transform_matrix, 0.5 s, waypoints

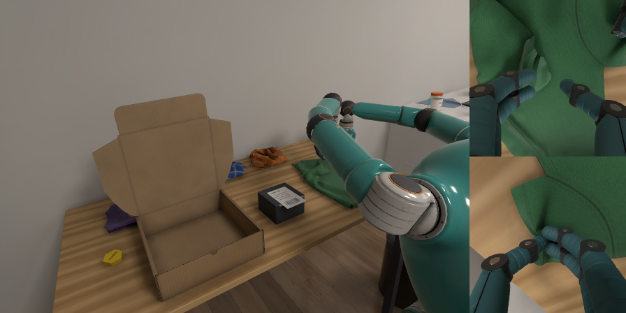R 613 -253 819, 0 1 -100, 54 84 1, 0, tips 0 -8 145, 12 2 146, -12 4 146. L 586 -118 879, 4 -2 -100, -37 -93 0, 29, tips 0 23 145, 12 -22 146, -12 -23 146. Base. Camera -165 726 1362, 82 -42 -39, -49 -87 -9
right matrix: -0.844 0.537 0.004 0.613 0.537 0.844 0.008 -0.253 0.001 0.009 -1.000 0.819; gripper: 0.000; thumb: 0.000 -0.008 0.145; index: 0.012 0.002 0.146; middle: -0.012 0.004 0.146
left matrix: 0.930 -0.365 0.042 0.586 -0.365 -0.931 -0.017 -0.118 0.046 0.001 -0.999 0.879; gripper: 0.029; thumb: 0.000 0.023 0.145; index: 0.012 -0.022 0.146; middle: -0.012 -0.023 0.146
base: 0.000 0.000 0.000

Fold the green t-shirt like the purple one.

right matrix: -0.844 0.537 0.004 0.613 0.537 0.844 0.009 -0.253 0.002 0.009 -1.000 0.818; thumb: 0.000 0.019 0.129; index: 0.012 -0.020 0.134; middle: -0.012 -0.017 0.135
left matrix: 0.926 -0.376 0.045 0.594 -0.375 -0.927 -0.016 -0.121 0.047 -0.002 -0.999 0.853; thumb: 0.000 0.024 0.145; index: 0.012 -0.021 0.146
